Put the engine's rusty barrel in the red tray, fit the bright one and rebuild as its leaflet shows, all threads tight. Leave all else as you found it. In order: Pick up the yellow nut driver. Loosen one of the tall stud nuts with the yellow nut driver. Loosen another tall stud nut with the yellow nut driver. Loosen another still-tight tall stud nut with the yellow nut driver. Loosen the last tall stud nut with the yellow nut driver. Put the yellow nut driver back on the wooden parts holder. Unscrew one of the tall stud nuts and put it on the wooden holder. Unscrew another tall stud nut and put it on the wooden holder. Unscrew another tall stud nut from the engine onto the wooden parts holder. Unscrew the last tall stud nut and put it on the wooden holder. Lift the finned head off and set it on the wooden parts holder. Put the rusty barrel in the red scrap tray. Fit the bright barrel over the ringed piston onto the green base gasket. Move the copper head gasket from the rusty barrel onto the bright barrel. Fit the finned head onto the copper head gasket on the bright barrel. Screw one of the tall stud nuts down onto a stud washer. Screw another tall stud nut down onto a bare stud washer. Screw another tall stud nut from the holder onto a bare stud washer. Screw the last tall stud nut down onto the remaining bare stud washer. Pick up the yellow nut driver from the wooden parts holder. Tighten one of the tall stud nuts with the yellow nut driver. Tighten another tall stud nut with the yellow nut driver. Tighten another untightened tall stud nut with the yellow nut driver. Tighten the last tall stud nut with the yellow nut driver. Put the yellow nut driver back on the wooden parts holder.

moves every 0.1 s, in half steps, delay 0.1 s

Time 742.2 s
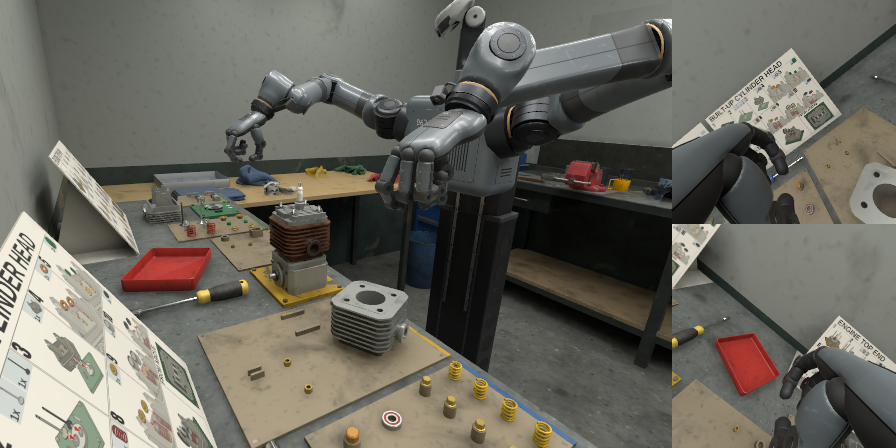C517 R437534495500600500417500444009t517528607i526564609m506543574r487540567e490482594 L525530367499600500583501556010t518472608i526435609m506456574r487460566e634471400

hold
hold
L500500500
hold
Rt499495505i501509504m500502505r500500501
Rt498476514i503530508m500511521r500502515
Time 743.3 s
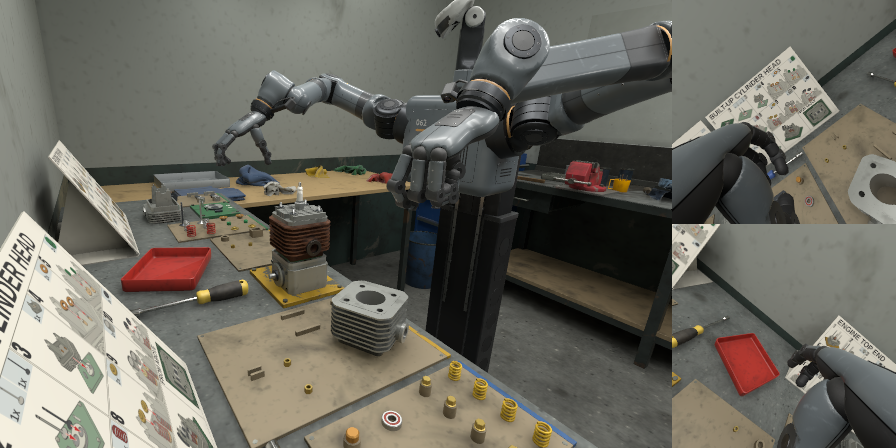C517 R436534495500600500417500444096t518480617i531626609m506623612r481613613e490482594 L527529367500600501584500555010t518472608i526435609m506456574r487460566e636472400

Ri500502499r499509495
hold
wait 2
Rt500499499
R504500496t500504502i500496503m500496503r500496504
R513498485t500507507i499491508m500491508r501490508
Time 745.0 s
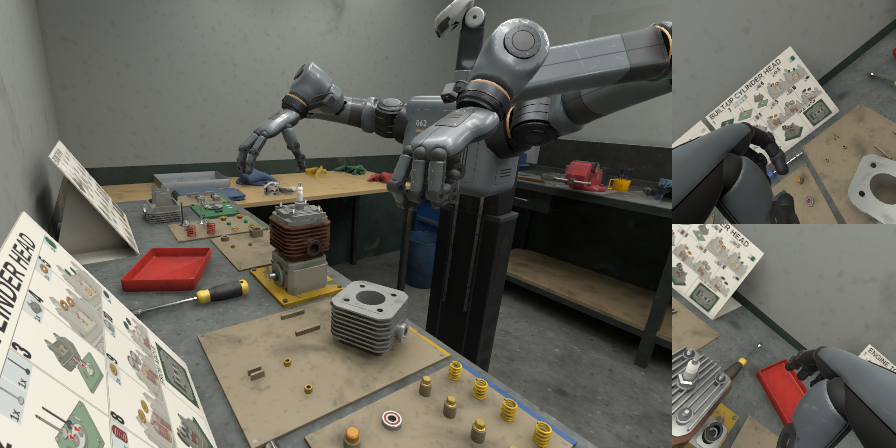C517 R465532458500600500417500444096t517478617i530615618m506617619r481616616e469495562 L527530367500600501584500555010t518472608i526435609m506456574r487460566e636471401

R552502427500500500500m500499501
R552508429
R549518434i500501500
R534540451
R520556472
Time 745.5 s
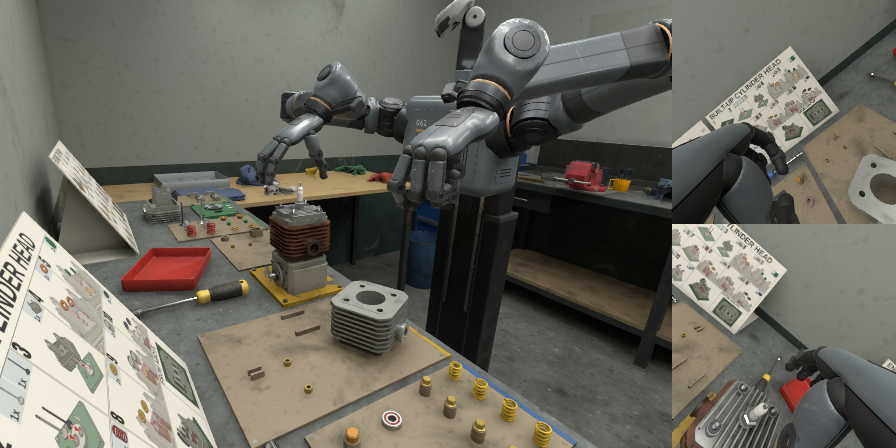C517 R477535441500600500417500444096t517479617i530615618m506616620r481616616e466498542 L527530366500600500584500555010t518472608i526435609m506456574r487460566e636471401

R511550487
R505532494
R504514498
hold
R500500500
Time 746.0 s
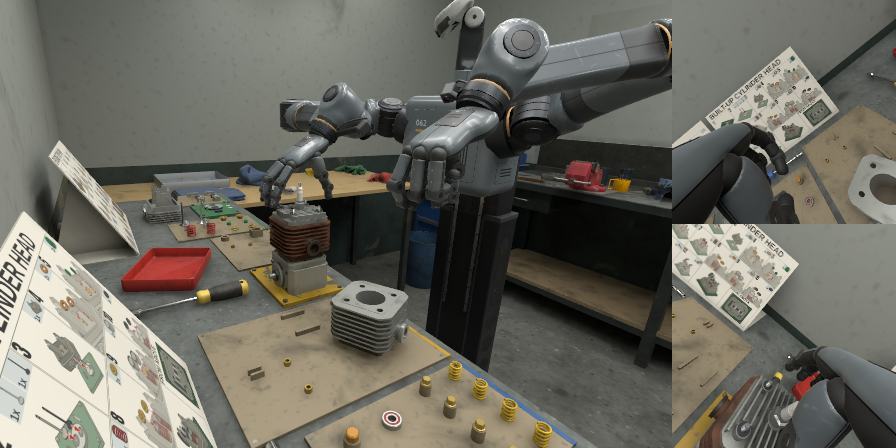C517 R479544438500600500417500444096t517479617i530615618m506616620r481616616e466504537 L527529367500600500584500555010t518472608i526435609m506456574r487460566e636471401

hold
hold
R500514500t500500501i500499501m500498501r500499501
R500528498500502500500t500502501e500504496
R500530498t500507503i500496502m500497501
R500526500t500501500i500499500m500499500
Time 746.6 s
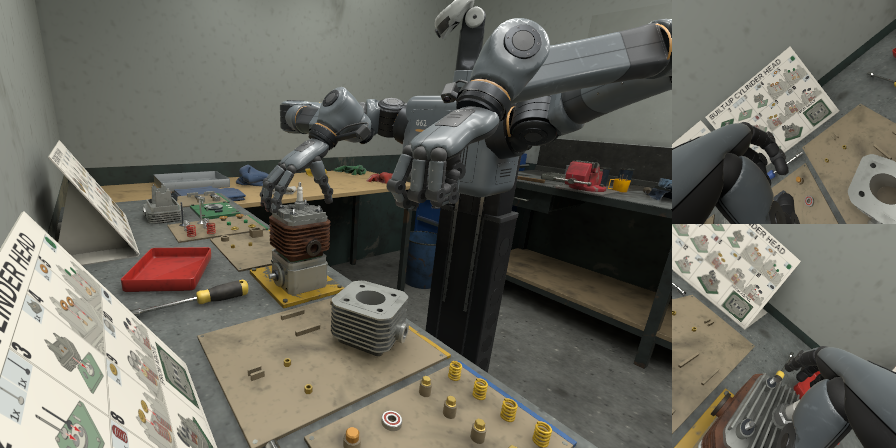C517 R479548438500600500417500445096t517480618i530614619m506614621r481615617e466505537 L527530367500600500584500555010t518472608i526435609m506456574r487460566e636471401

R502516502
Rm500501500
hold
R500500500
hold
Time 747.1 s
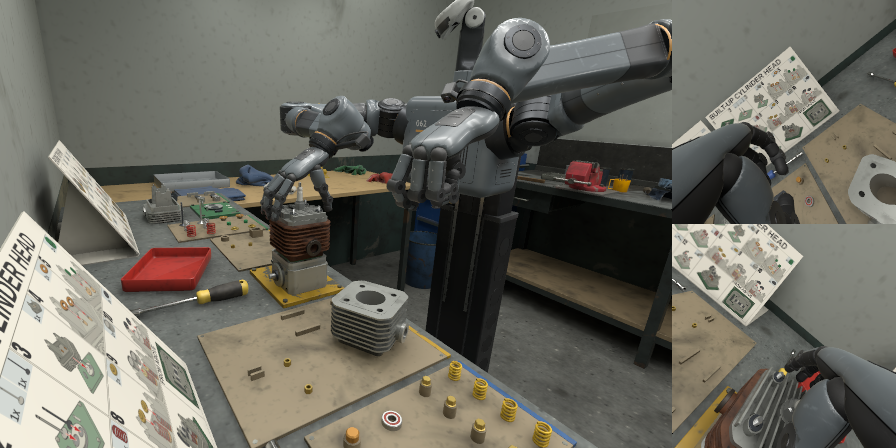C517 R479551438500600500417500445096t517480618i530613619m506615621r481615617e466506537 L527529367500600501584500555010t518472608i526435609m506456574r487460566e636471401

hold
R500500500
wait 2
Rt500504503i500496503m500494503r501493504
Rt500509505i499491505m500488504r501488504
R500500500t500511505i499488505m500487503r501487503
Rt500512503i499487503m500489501r501489501
Rt500510501m500489500r501490500
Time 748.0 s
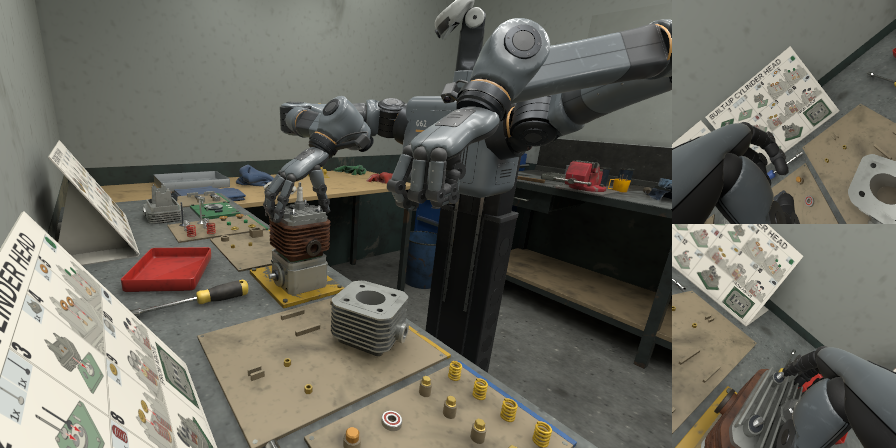C517 R479551438500600500417500445096t517487622i529605623m506604624r482603621e466506537 L527529367500600501584500555010t518472608i526435609m506456574r487460566e636471401

R500500500t500496499i500502500m500499500r500495500
Rt500506502i500493502m500497501r500498500
Rt500522504i499485503m500495501r500497501
Rt500534503i498478502m500491500r500495501
Ri499481502m500491500
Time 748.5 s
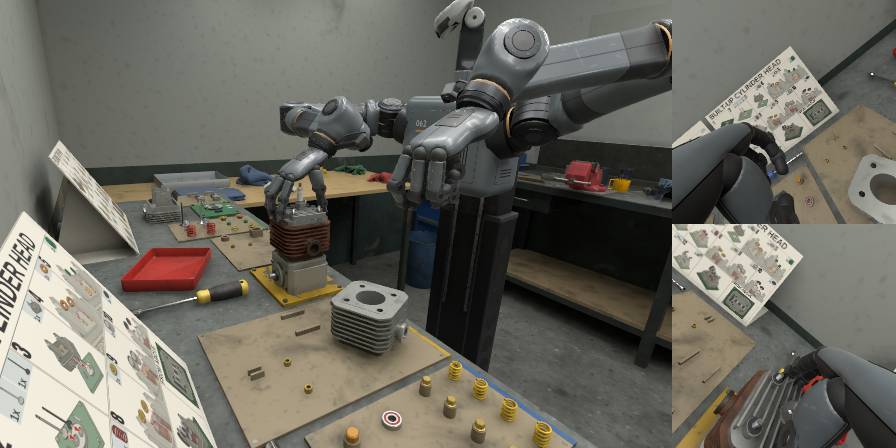C517 R479551438500600500417500445091t517491623i528599625m506599625r483598621e466506537 L527529367500600501584500555010t518472608i526435609m506456574r487460566e636471401

Rt501536503i498477501m500486500
hold
Rt501535503
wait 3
R502498502
R502494502
R500490502
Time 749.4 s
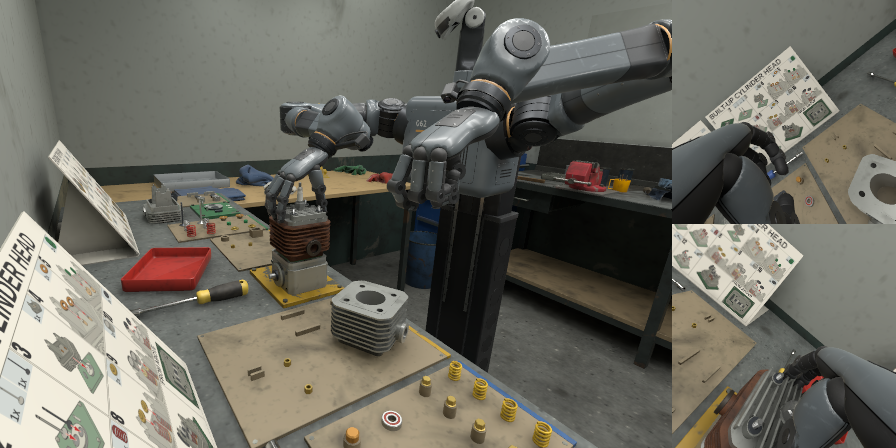C517 R479551438500600500416501445090t517492623i528598625m506598625r483598621e466506537 L527530366500600501584500555010t518472608i526435609m506456574r487460566e636471401

R502486502
R502480502
R502476502
R502474502
R502472502
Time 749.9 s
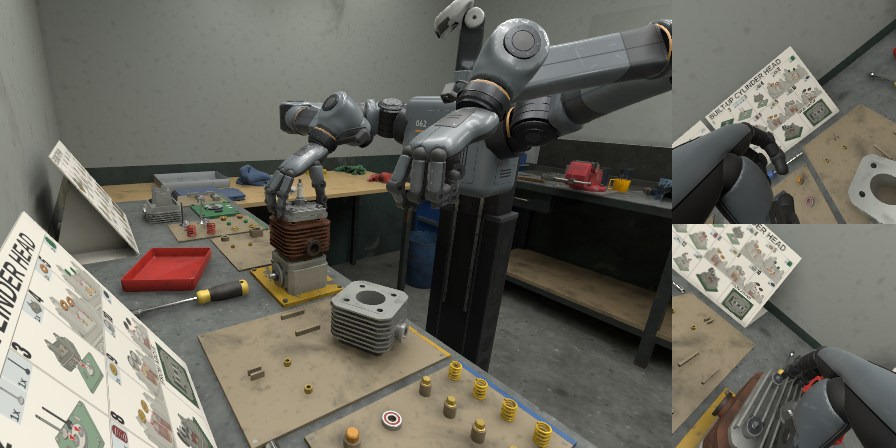C517 R479548438500600500417500445090t517492623i528598625m506598625r483598621e466504537 L527530366500600501584500555010t518472608i526435609m506456574r487460566e636471401

R500472502
R500470502
R502470502
R502474500
R500480500t503536503i499479501r500495501
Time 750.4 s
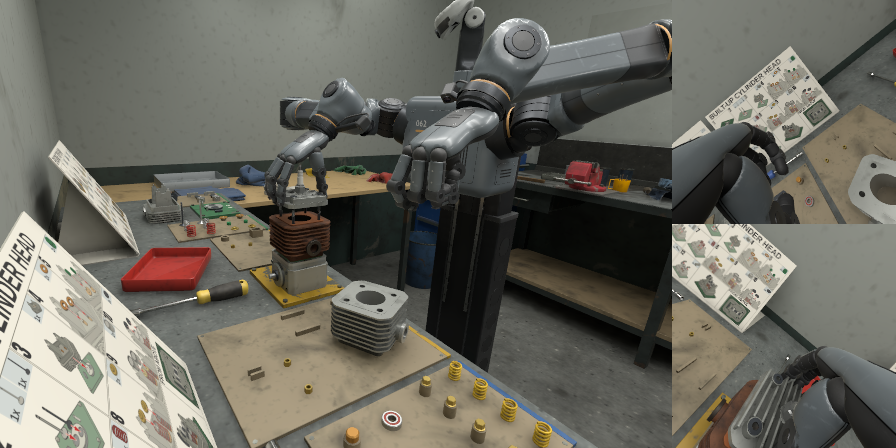C517 R479541438500600500417500445090t516492623i528598625m506598625r483598621e466502537 L527529367500600501584500555010t518472608i526435609m506456574r487460566e636471401

R500486500
hold
hold
hold
hold
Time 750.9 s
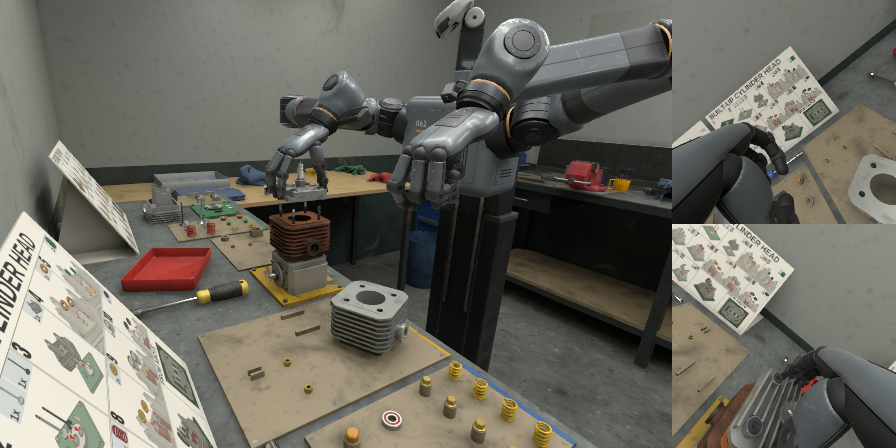C517 R479539438500600500417500445090t517492623i528598624m506598625r483598621e466501537 L527530367500600501584500555010t518472608i526435609m506456574r487460566e636471401

hold
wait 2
R489496515t501536503i499479501r499496500
R474496530
R456498548e497492562
R441498563500498500500i499479501r499495501e501488584
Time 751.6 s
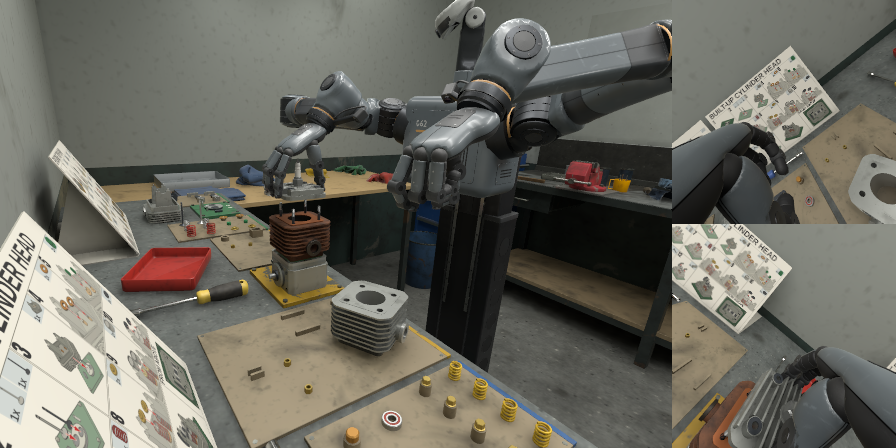C517 R475539442500600500417500445090t517492623i528598624m506598625r483598621e466501544 L527530366500600501584500555010t518472608i526435609m506456574r487460566e636471401

R430498572e508486594
R428498576502500498500e514484597
R428498576i499479501r499496501e522478591
R430504574i499479501r499496500
R432520570t502535503i499479501r499496500
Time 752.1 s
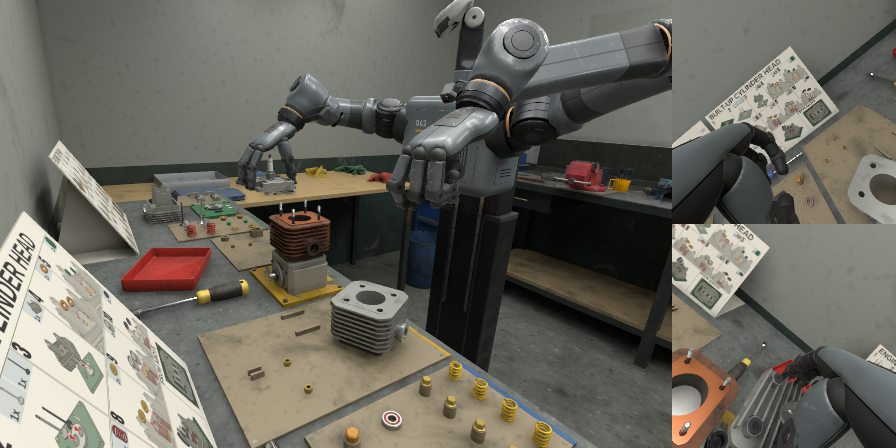C517 R456539462501600500417501444090t517492623i528598624m506598625r483598621e471496569 L527529367500600501584500555010t518472608i526435609m506456574r487460566e636471401

R437540563500498500500i499479501r499496500
R452560550i499479501r499495501
R467576537i499479501r499495501
R482586520i499479501r499495501
R495592506i499479501r499496501
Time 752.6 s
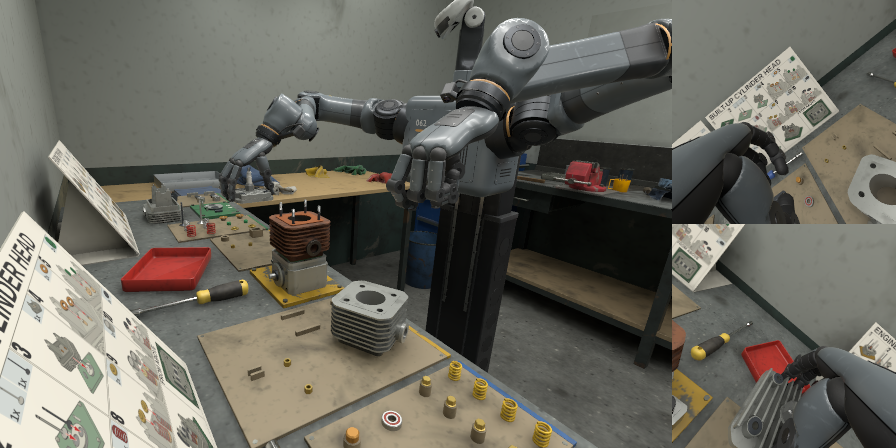C517 R442555476501600501418501443090t517492623i528598624m506598625r483598621e475499580 L527529367500600501584500555010t518472608i526435609m506456574r487460566e636471401

R500594500i499479501r499496500
R500592500i499479501r499496500e493538489
R500582500i499479501r499496500
R502568500i499479501r499495501
R504552502i499479501r499495501
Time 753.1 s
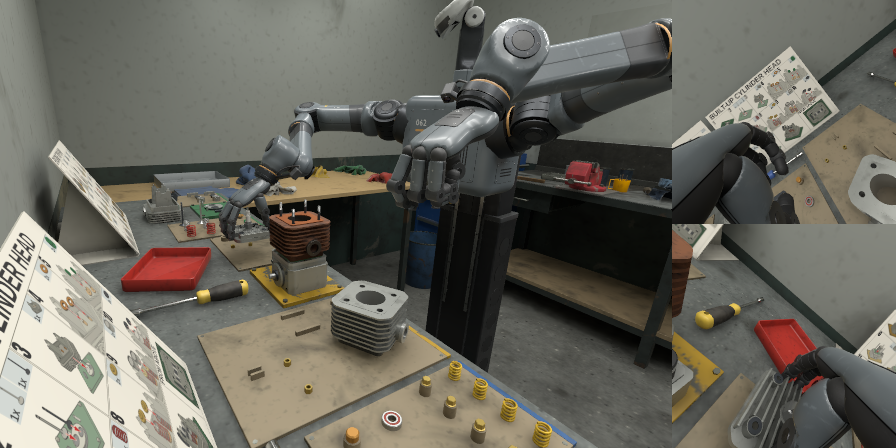C517 R442578476501600501418501443090t517492623i528598624m506598625r483598621e474507578 L527529367500600501584500555010t518472608i526435609m506456574r487460566e636471401

R502536502i499479501r499495501
R500516500i499479501r499496500
Ri499479501r499496500
Ri499479501r499496500
R502496500i499479501r499495501
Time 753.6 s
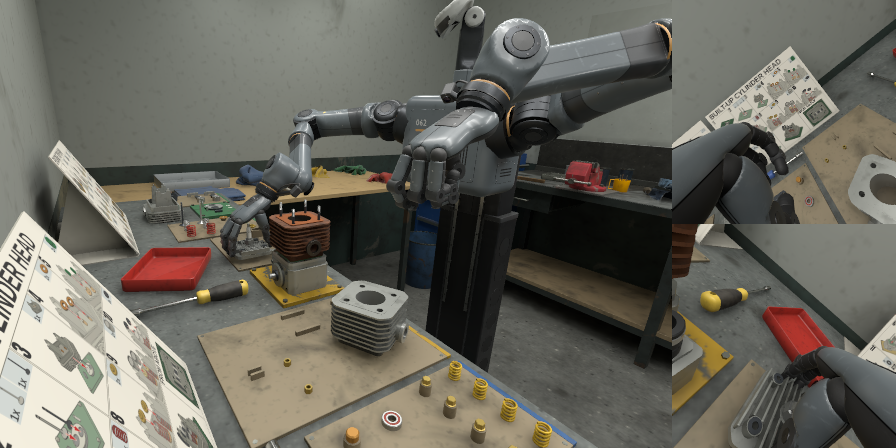C517 R442587476501600501418501443090t517492623i528598624m506598625r483598621e474512577 L527530367500600501584500555010t518472608i526435609m506456574r487460566e636471401

Ri499479501r499495501
Ri499479501r499495501
R500500500i500479501r499496501
R500504500i500479501r499496500
R502506500i500479501r499496500
R502506500i500479501r499496500
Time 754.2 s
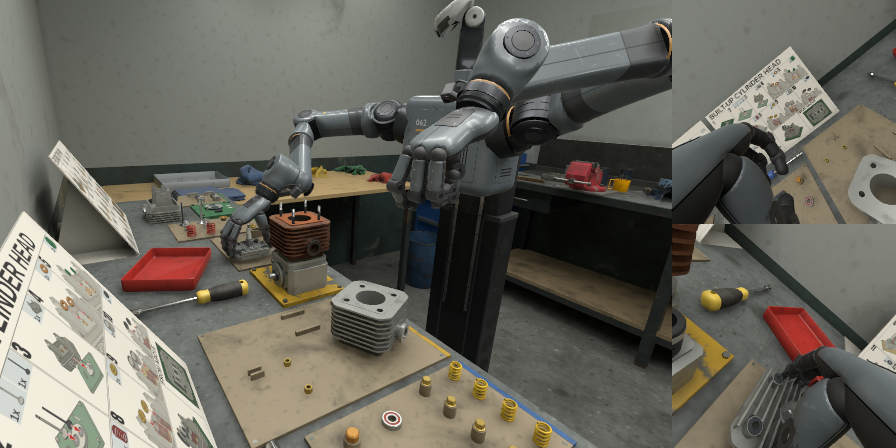C517 R442588476500600501418501443090t517492623i528598624m506598625r483598621e474513577 L527530367500600501584500555010t518472608i526435609m506456574r487460566e636471401

R502508500i500479501r499495501
R500508500t501535503i500478501r499495501
R500508502i500478501r499495501
R500506502i500479501m500487499r499496501
R500498500i500479501r498496500
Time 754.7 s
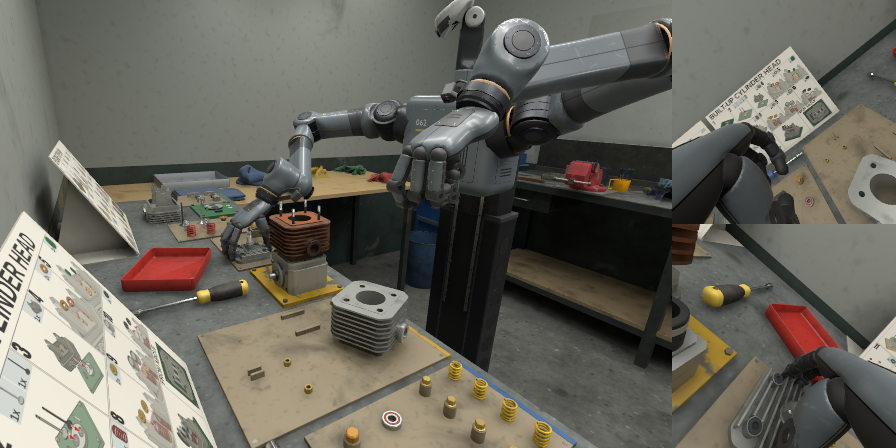C517 R442590476500600501418500443090t517492623i528598624m506598625r483598621e474514576 L527529367500600500584500555010t518472608i526435609m506456574r487460566e636471401

R500496500i500479502r498496500
Ri500478502r498496500
Ri500478502r499495501
Ri500478501r499495501
Rt502535503i500478501r499495501
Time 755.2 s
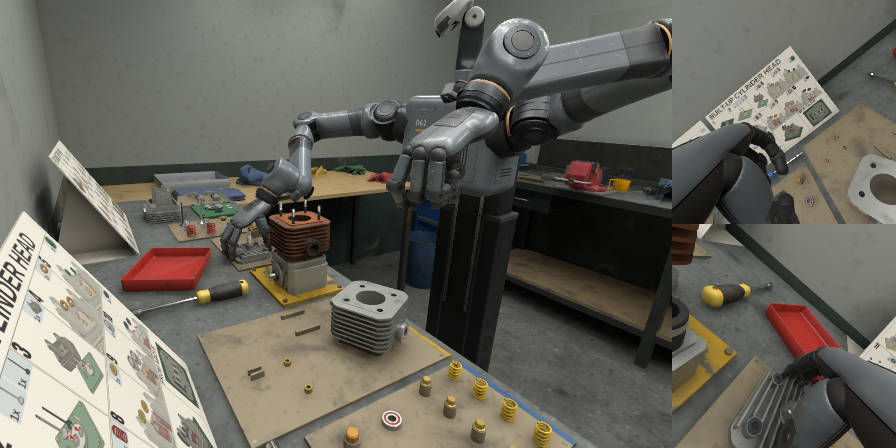C517 R442590476500600501418501443090t517492623i528598624m506598624r483598621e474514576 L527530367500600501584500555010t518472608i526435609m506456574r487460566e636471401

R502500500t501530504i500482502m500489500r499496501
Rt500512502i500493501m500496500r499498500
Rt500501500i500501500m500501500r500501500
Rt500499500i500501500m500501500r500501500
R500498500t500499500i500502500m500502500r500502500
Rt500499500i500502500m500502500r500503500
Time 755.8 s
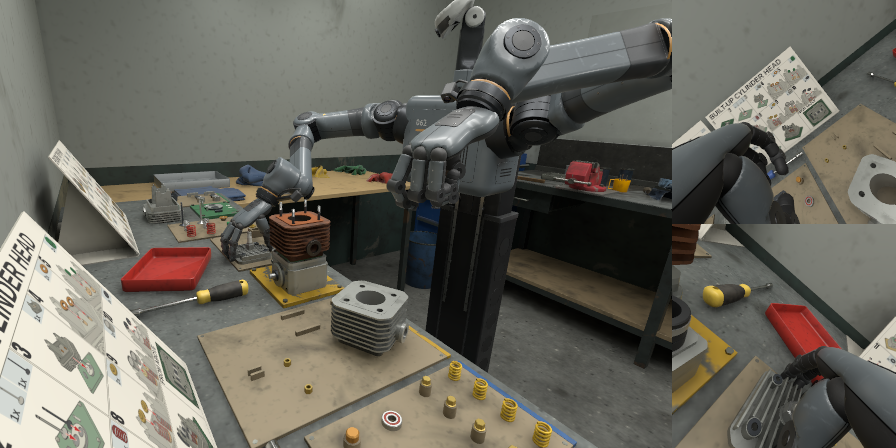C517 R442590476500600501418501443094t517489622i528600624m506600624r483599621e474514576 L527529367500600500584500555010t518472608i526435609m506456574r487460566e636471401

Rt500498499i500504500m500505500r500505500
Rt501492496i501509497m500510498r499510498
Rt500486493i501513494m500514495r499513495
Rt500491495i501510495
Rt500497498
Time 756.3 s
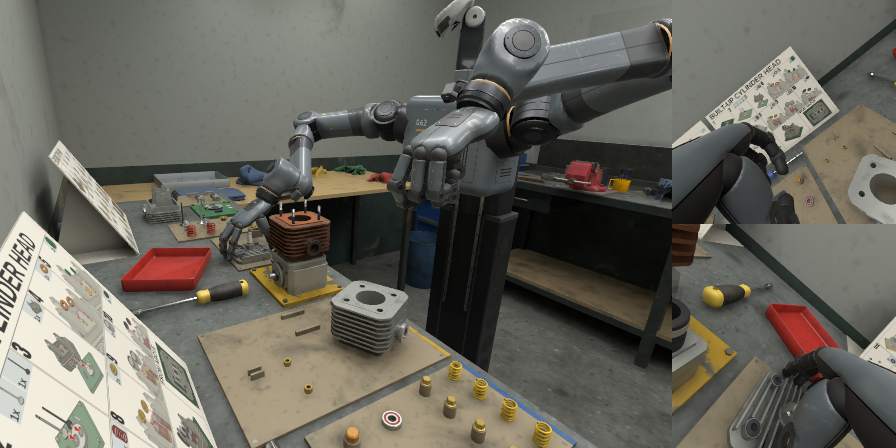C517 R442589476500600501418501443096t517478617i530612620m506612621r481612618e474514576 L527529367500600501584500555010t518472608i526435609m506456574r487460566e636471401

Rt500501500
Rt500501500
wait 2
R500484502
R500464502
R500442500
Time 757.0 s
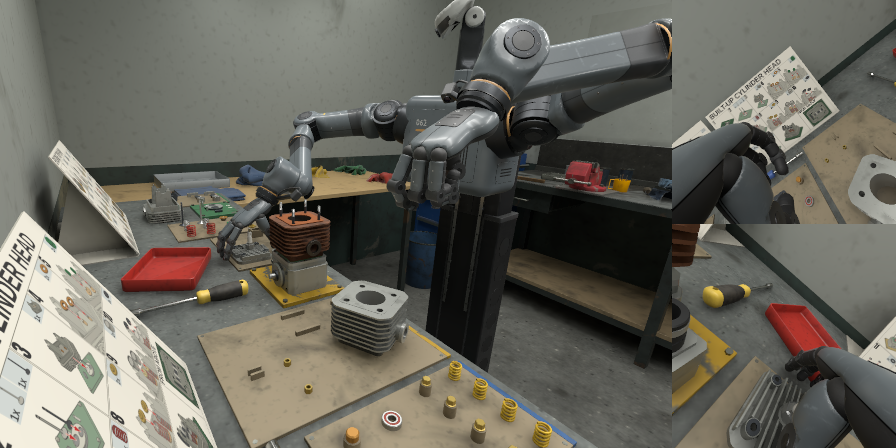C517 R442587476500600501418501443096t517479617i530615619m506616619r481615616e474512577 L527530367500600501584500555010t518472608i526435609m506456574r487460566e636471401

R502428500
R502420500
R502416498
R504412496
R508408495
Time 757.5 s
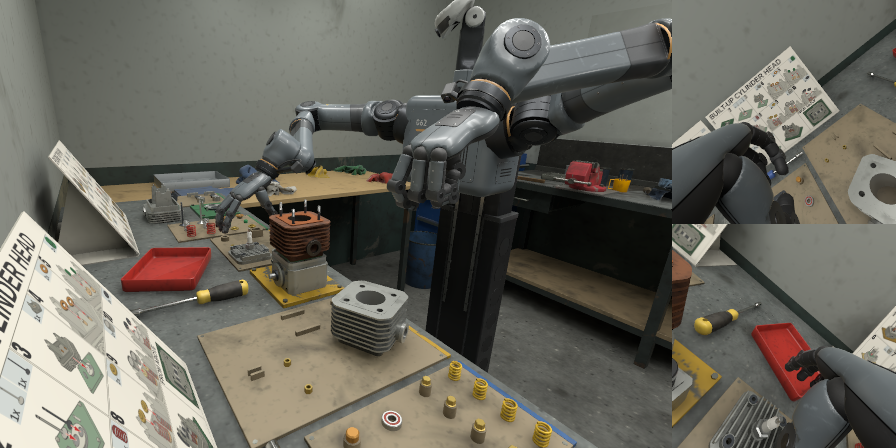C517 R443567476500600501418500443096t517479617i530615619m506616619r481615616e475502579 L527529367500600501584500555010t518472608i526435609m506456574r487460566e636471401

R510408495e504456504
R509416493
R507438493500500500500
R504462496
R500482498
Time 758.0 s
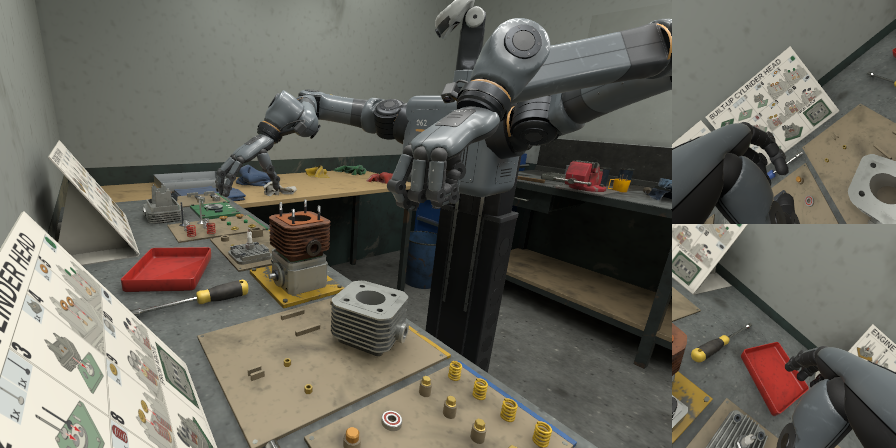C517 R445546474500600500418500443096t517479617i530615619m506616619r481615616e475495579 L527529367500600500584500555010t518472608i526435609m506456574r487460566e636471401

R500494500
hold
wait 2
Rt500500501i500499501
Rt500503503i500496503m500497502r500499501
Rt500506504i499493504m500494504r500496502
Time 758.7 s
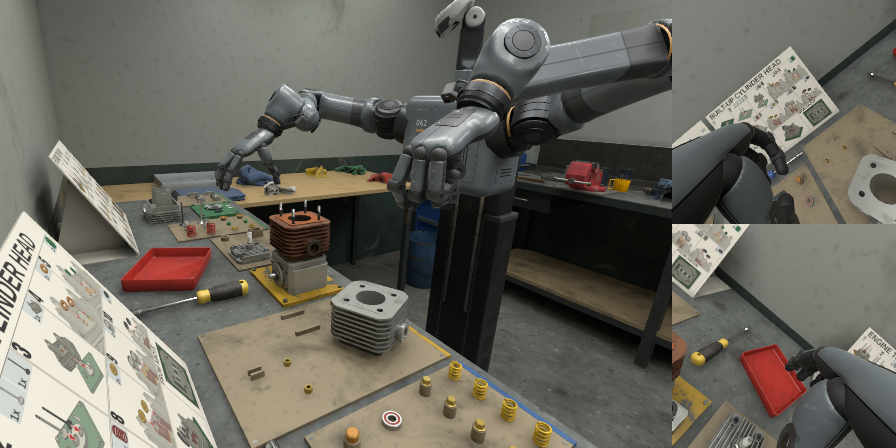C517 R445544474500600500418500443096t517478617i530615619m506616619r481615616e475494579 L527529367500600500584500555010t518472608i526435609m506456574r487460566e636471401

Rt500508504i499492504m500492505r501493504
Rr501493504
hold
hold
hold
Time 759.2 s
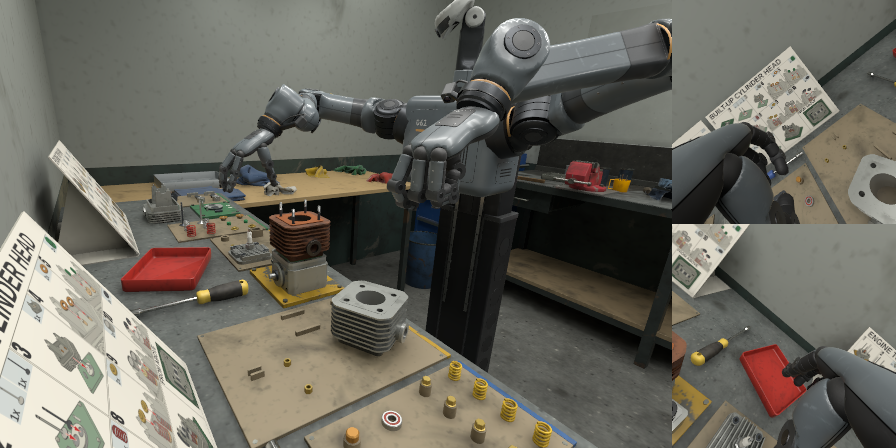C517 R445544474500600500418500443096t517486622i529606623m506608625r482608621e475494579 L527529367500600501584500555010t518472608i526435609m506456574r487460566e636471401

R507496485502500498500t500503501i500497501m500497500r500497500
R517494468504500496500t500508502i499492502m500491500r501492500
R530490445505500492500t500513502i499489501m500488500r501489500
R538488425509500487500t500515501i499487500m500488500r501489500
R545484412511502485500t500512500i499490500m500488500r501489500
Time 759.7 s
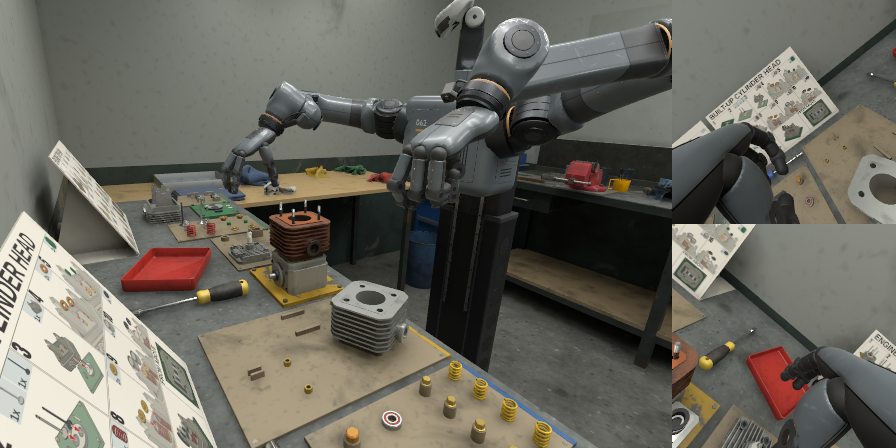C517 R448543468504600503418505444087t517495624i528598625m506599625r483599621e472497572 L527529367500600500584500555010t518472608i526435609m506456574r487460566e636471401

R548484406511502485500t500510500i499489500m500488500r501489500e476504384
R550484405511500485500t500511500i499489500m500488500r501489500
R551486411509500487500t500510500i499490500m500489500r501489500
R548498426507500491500t500504500i500500499m500499500r501494500
R543512442503500494500t500514498i500494499m500496499r500496500
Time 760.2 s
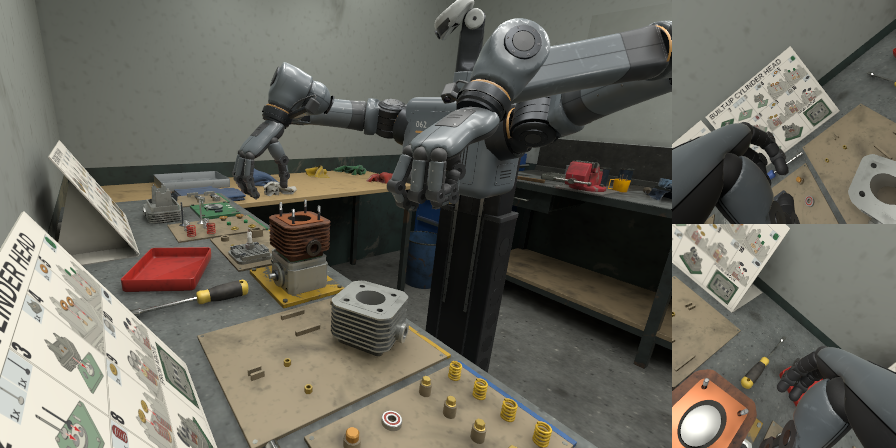C517 R463539441520597513419524446048t517514624i526579625m506579625r484580621e466499537 L527529366500600500584500555010t518472608i526435609m506456574r487460566e636472401

R533518461t500501500i500497500m500498500r500498500
R522518478500500500500t500505499i500494500m500496499
R513512491t500496500i500500501m500499500
Ri500501500
hold
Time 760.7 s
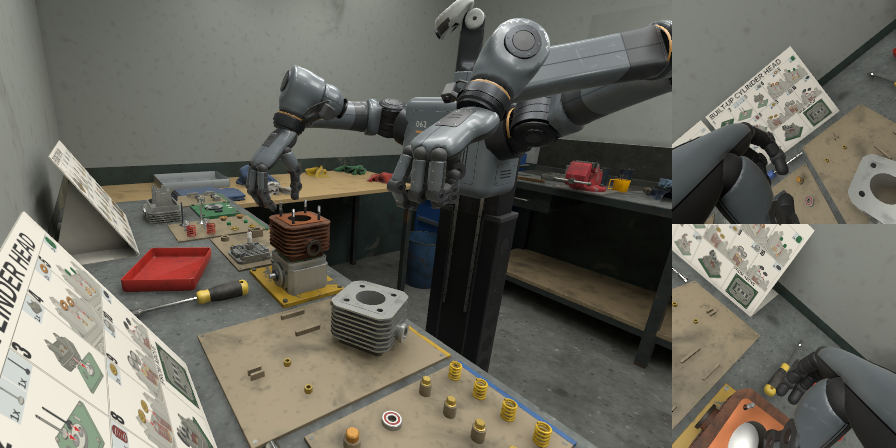C517 R470543433521597515420526446041t517519623i526576625m506577624r485577621e467501530 L527529367500600500584500555010t518472608i526435609m506456574r487460566e636472401

hold
R498516500
R500536498
R500546498
R500546498
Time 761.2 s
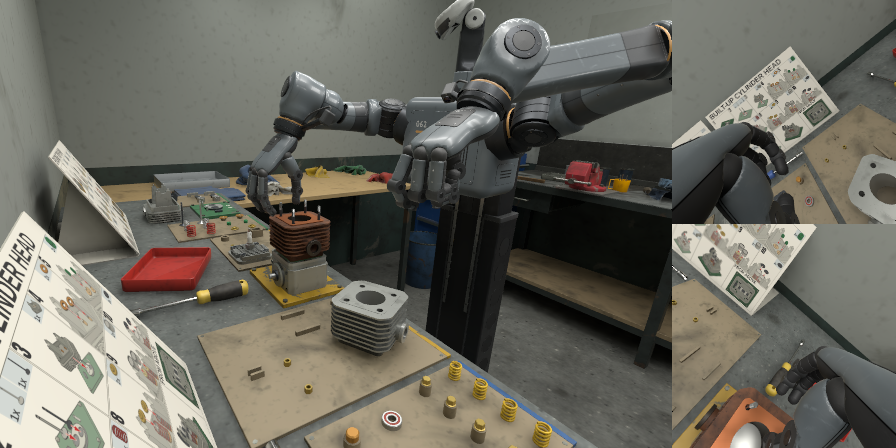C517 R470548433521597515420526446043t517517623i526577625m506577624r485577621e467504530 L527529367500600500584500555010t518472608i526435609m506456574r487460566e636472401

R500544500
R500540500
R500536500
R500530502
R500518500
